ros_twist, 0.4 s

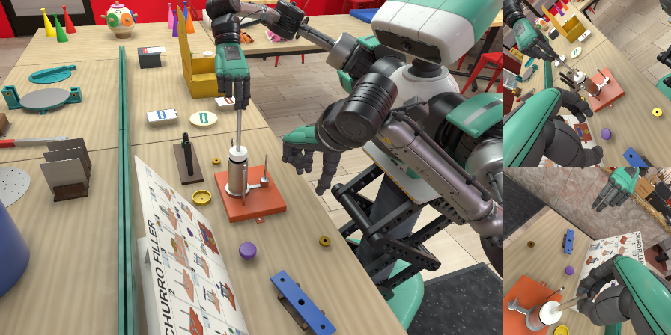R 531 -90 316, -1 0 -100, 5 100 0, 2, tips 15 39 124, 24 56 126, 6 55 125, -11 42 56, -22 42 51. L 484 217 317, 0 0 -100, -3 100 0, 45, tips 15 -17 124, 23 -77 125, 6 -77 125, -10 -40 66, -21 -39 59. Base. Camera 736 607 690, -26 -74 -62, -95 30 4

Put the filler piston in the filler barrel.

right_twist: {linear: {x: 0.001, y: 0.001, z: -0.024}, angular: {x: 0.00, y: 0.00, z: 0.00}}
right_gripper: {position: 0.000}
right_thumb: {thumb_x: 0.000, thumb_y: 0.000, thumb_z: 0.000}
right_index: {index_x: -0.001, index_y: -0.003, index_z: -0.002}
right_middle: {middle_x: 0.000, middle_y: 0.000, middle_z: 0.000}
right_ring: {ring_x: 0.000, ring_y: 0.000, ring_z: 0.000}
right_little: {little_x: 0.000, little_y: 0.000, little_z: 0.000}
left_twist: {linear: {x: 0.000, y: 0.000, z: 0.000}, angular: {x: 0.00, y: 0.00, z: 0.00}}
left_gripper: {position: 0.045}
left_thumb: {thumb_x: 0.000, thumb_y: 0.000, thumb_z: 0.000}
left_index: {index_x: 0.000, index_y: 0.000, index_z: 0.000}
left_middle: {middle_x: 0.000, middle_y: 0.000, middle_z: 0.000}
left_ring: {ring_x: 0.000, ring_y: 0.000, ring_z: 0.000}
left_little: {little_x: 0.000, little_y: 0.000, little_z: 0.000}
cmd_vel: {linear: {x: 0.000, y: 0.000}, angular: {z: 0.000}}
